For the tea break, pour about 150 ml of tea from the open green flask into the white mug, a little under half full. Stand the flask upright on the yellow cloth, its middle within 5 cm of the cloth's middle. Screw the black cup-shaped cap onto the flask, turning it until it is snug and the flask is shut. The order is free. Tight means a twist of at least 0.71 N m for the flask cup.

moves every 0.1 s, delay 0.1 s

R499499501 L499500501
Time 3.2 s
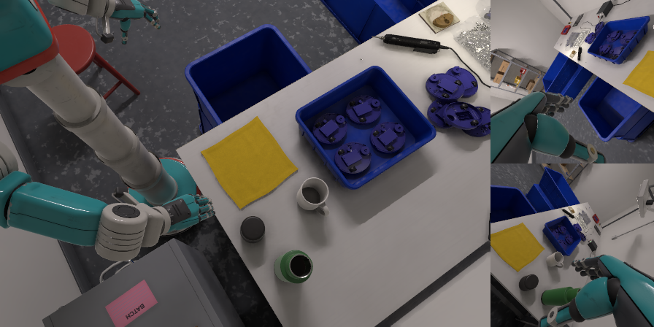C572 R475652277500600500584500554064t510492581i514569582m503570583r492570580l481569568e413605281 L446648370500600500416500446063t510508581i514431582m503430583r492430580l481431568e385620388

Rt500499500i500502500
Rt500495498i500507497m500504498r500502499
Rt500489494i500513493m500510495r500507496l500504498
Rt500486490i500516489m500514491r500511494l499507495
Rt499488490i500512490m500513490r500512492l499512490
Rm500509493r500512491l498512488
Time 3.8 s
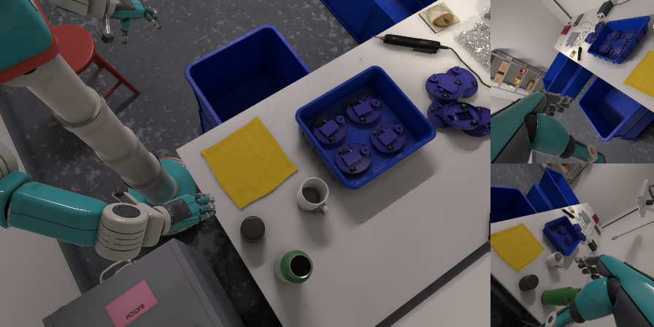C572 R475652277500600500584500554064t510480574i514582576m503581576r492578576l481573565e413605281 L446648370500600500416500446063t510508581i514431582m503430583r492430580l481431568e385620388

Rt500497497i500503496m500505496
hold
hold
L498495500
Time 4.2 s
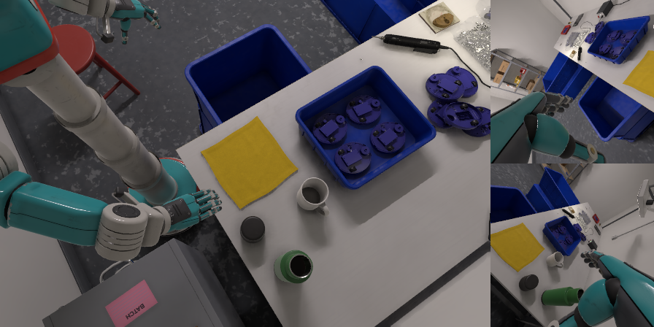C572 R475652277500600500584500554064t509476570i514587570m502588571r492588568l480582555e413605281 L446648370500600500416500446063t510508581i514431582m503430583r492430580l481431568e385620388

L498489500
L499480501e507500502
L499470501e511499502
L499470501e511499500
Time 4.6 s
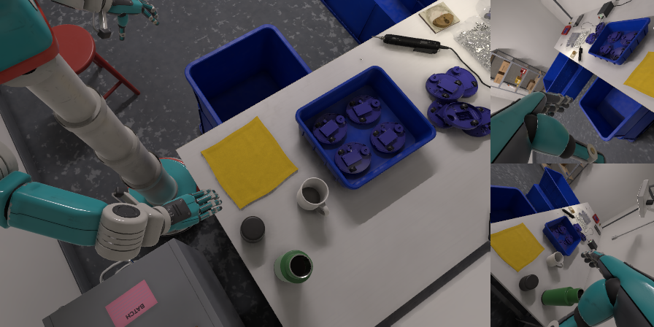C572 R475652277500600500584500554064t510476570i514587570m502588571r492588568l480583555e413605281 L446642370500600500416500446063t510508581i514431582m503430583r492430580l481431568e387620388

L499477500
L498487500
L498494501
hold
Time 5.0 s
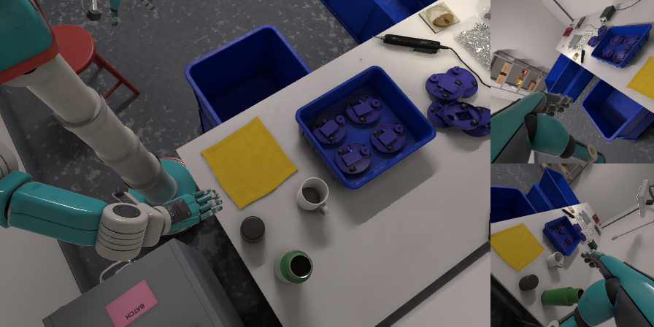C572 R475652277500600500584500554064t510476570i514587570m502588571r492588568l480583555e413605281 L446634370500600500416500446063t510508581i514431582m503430583r492430580l481431568e390619388

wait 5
L498500501
hold
hold
hold
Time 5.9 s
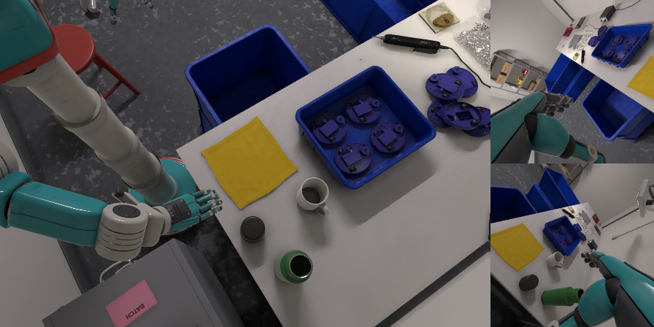C572 R475652277500600500584500554064t510476570i514587570m502588571r492588568l480583555e413605281 L446634371500600500416500446063t510508581i514431582m503430583r492430580l481431568e389619388

R501498499501502499500
R511493494504509498500
R527484487511522495500
R543472478520535491500
R554459470531545487500
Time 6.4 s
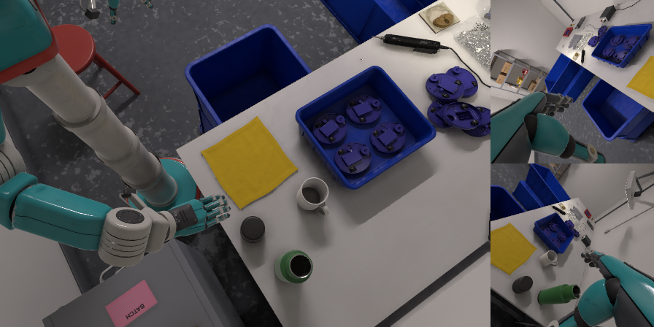C572 R481649274504600507591494540064t510476570i514587570m502588571r492588568l480583555e416605281 L446634371500600500416500446063t510508581i514431582m503430583r492430580l481431568e389619388

R557447463541550483500
R553439458550550480500
R542436456556545477500 L498499501
R529441458556538476500e534492502
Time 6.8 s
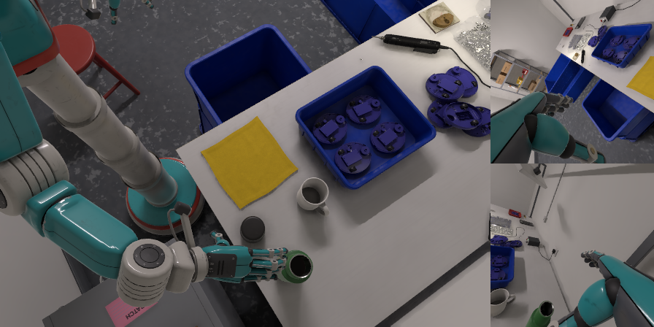C572 R508624258550571549584474453064t510476570i514587570m503588571r492588568l480583555e435604281 L446634371500600500416500446063t510508581i514431582m503430583r492430580l481431568e389619388

R517452464549528478500e528492502
R508466474537518483500e520493501
R502481486521510490500e511495500
R499492495508504496500
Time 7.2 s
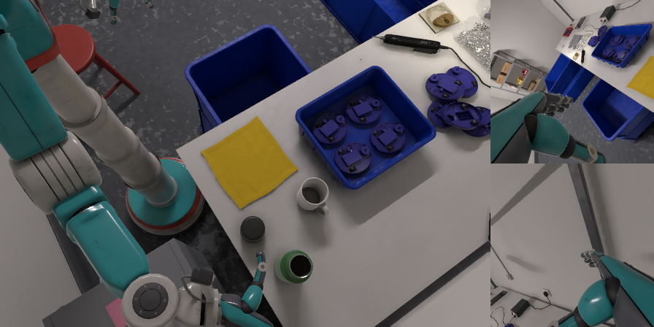C572 R516605244582518554555498417064t510476570i514587570m503588571r492588568l480583555e443602281 L446634371500600500416500446063t510508581i514431582m503430583r492430580l481431568e389620388

hold
hold
hold
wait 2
R496498502
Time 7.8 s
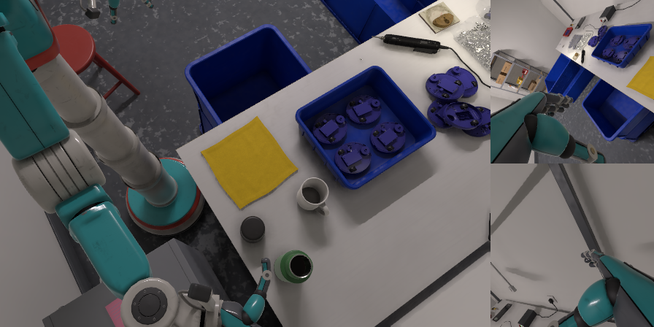C572 R517604243583514553554500416064t510476570i514587570m503588571r492588568l480583555e444602281 L446634371500600500416500446063t510508581i514431582m503430583r492430580l481431568e389619388

hold
hold
hold
L498500500
R498501501 L498502500
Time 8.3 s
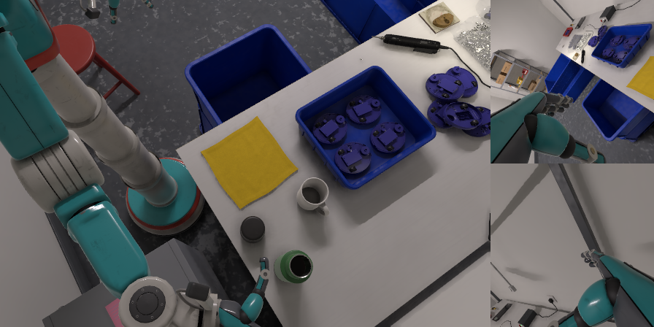C572 R516604244583515553554500416064t510476570i514587570m503588571r492588568l480583555e443602281 L446634371500600500416500446063t510508581i514431582m503430583r492430580l481431568e389619388

R498505501e502506501 L498506501e502506499
R498509501e502511501 L498510501e502511499
R498511501e502514500 L498512501e502515499
R498514501e501515500 L499514500e502516499
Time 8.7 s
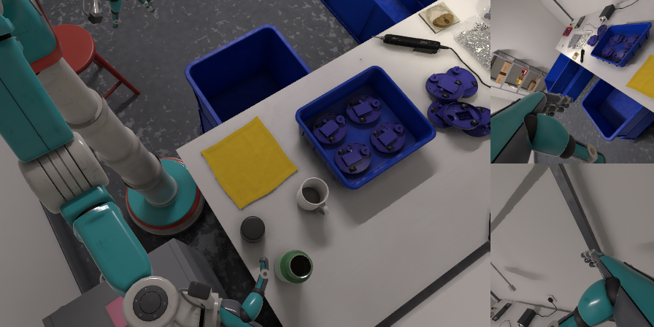C572 R516608244584515553554500416064t510476570i514587570m503588571r492588568l480583555e443606282 L446638371500600500416500446063t510508581i514431582m503430583r492430580l481431568e389623388

R497518501e501518500 L499518500e502519499
R497521501e502520501 L498522500e501521499
R498523501e503521501 L498524501e499522500
R498524501e503520501 L498525501e499522500
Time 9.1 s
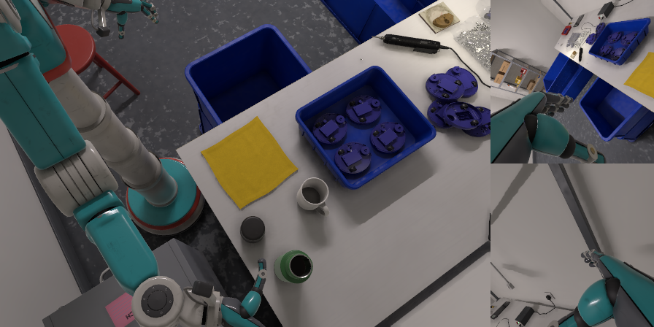C572 R516618244583514553554500416064t510476570i514587570m503588571r492588568l480583555e444615282 L446647371500600500416500446063t510508581i514431582m503430583r492430580l481431568e389632388

R498522501e502520500 L498524500e500521499
R498522501e502520500 L498523500e500521499
R498521501e502520500 L498521501e501521499
R498519501e502520500 L498520501e501521499
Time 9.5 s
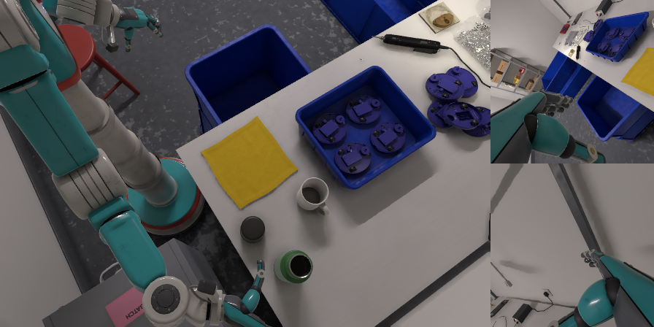C572 R516628244583515553554500416064t510476570i514587570m503588571r492588568l480583555e444624283 L446657371500600500416500446063t510508581i514431582m503430583r492430580l481431568e388641388

R498519501e501520499 L499520500e502521499
R498519501e501520499 L499519500e502521499
R498519500e502520500 L498520500e501521499
R498520500e502520500 L498522501e501521499
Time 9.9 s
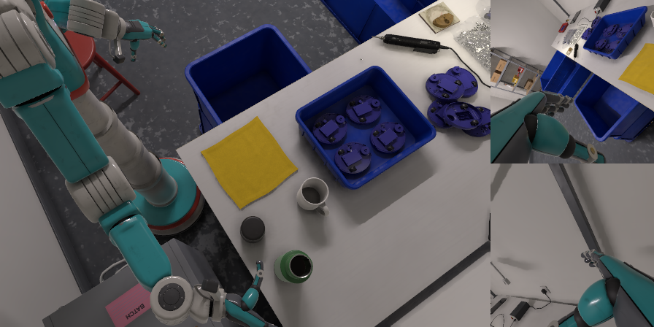C572 R516636244583515553554500416064t510476570i514587570m503588571r492588568l480583555e445633283 L446666371500600500416500446063t510508581i514431582m503430583r492430580l481431568e389650388

R498520501e501520500 L498521501e501522499
R498521501e501521500 L498521500e501521499
R498520501e501520500 L499521500e502521499
R498519501e501520500 L499520501e502521499
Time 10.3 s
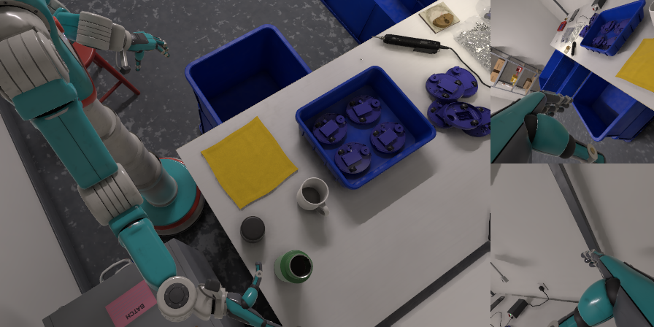C572 R516646244584515553554500416064t510476570i514587570m503588571r492588568l480583555e445642283 L446675371500600500416500446063t510508581i514431582m503430583r492430580l481431568e389659388

R498519501e501520500 L498519501e502521499
R498521501e502520500 L498521500e501521499
R498520501e502520500 L498522500e501521499
R498519501e502520500 L499521500e502521500
